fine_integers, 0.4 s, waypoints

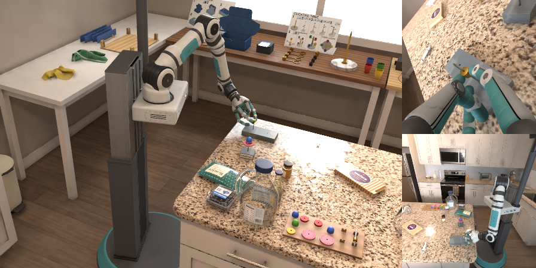R 505 262 83, 66 -60 -46, -35 29 -89, 40, tips 0 28 100, 13 -5 151, 18 25 147, -14 20 147, -13 -5 151. Base. Camera 481 -1745 1204, -10 85 -52, 99 15 4
50541,26243,8257,-9843,21642,-13315,3968,0,2800,9970,1284,-512,15081,1796,2504,14691,-1449,2002,14694,-1304,-541,15058,0,0,0

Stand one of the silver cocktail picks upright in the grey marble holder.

50528,26272,6831,-9848,21638,-13312,4007,0,2790,9978,584,-426,14784,1797,2514,14686,-1427,1982,14681,-663,-477,14696,-6,-13,1
